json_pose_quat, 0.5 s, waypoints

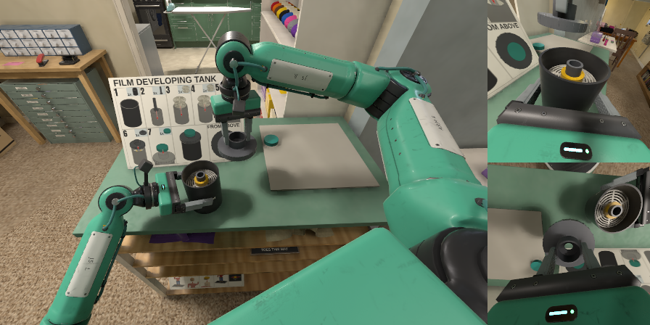R 526 -206 1024, 0 -1 -100, 15 99 -1, 49. L 498 -82 905, -4 -97 -26, -100 4 -1, 98. Camera 128 -36 1363, 64 -30 -71, -43 -90 0
{"right": {"position": [0.526, -0.206, 1.024], "rotation": [0.001, 0.077, 0.997, -0.004], "gripper": 0.049}, "left": {"position": [0.498, -0.082, 0.905], "rotation": [0.437, 0.548, -0.573, 0.425], "gripper": 0.098}}

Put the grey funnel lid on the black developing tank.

{"right": {"position": [0.499, -0.090, 1.034], "rotation": [-0.001, -0.085, 0.996, -0.003], "gripper": 0.036}, "left": {"position": [0.498, -0.082, 0.904], "gripper": 0.086}}
